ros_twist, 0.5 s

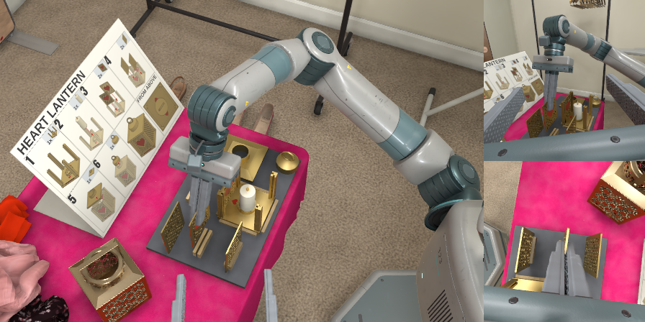R 637 -117 159, 14 34 -93, 92 -40 0, 2. L 576 84 316, 1 -100 -7, -99 -2 10, 128. Base. Camera 556 413 1150, -1 -56 -83, -100 1 1

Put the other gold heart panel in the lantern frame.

right_twist: {linear: {x: -0.129, y: -0.068, z: 0.106}, angular: {x: 0.00, y: 0.00, z: 0.00}}
right_gripper: {position: 0.000}
left_twist: {linear: {x: 0.000, y: 0.001, z: 0.000}, angular: {x: 0.00, y: 0.00, z: 0.00}}
left_gripper: {position: 0.128}
cmd_vel: {linear: {x: 0.000, y: 0.000}, angular: {z: 0.000}}
